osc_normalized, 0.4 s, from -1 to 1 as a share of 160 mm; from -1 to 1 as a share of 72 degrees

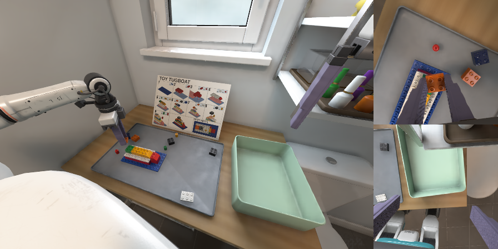R 426 -112 359, 0 0 -100, 0 -100 0, 128. L 326 494 98, 0 1 -100, 69 72 0, 31. Base. Head 31 40. Camera 142 44 515, 65 40 -64, 52 -85 0

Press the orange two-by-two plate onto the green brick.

[0.000, 0.000, 0.000, 0.000, 0.000, 0.000, -1.00, -0.023, -0.146, -0.059, -0.003, 0.004, -0.366, 0.71, 0.000, 0.000, 0.000, 0.000, 0.000]
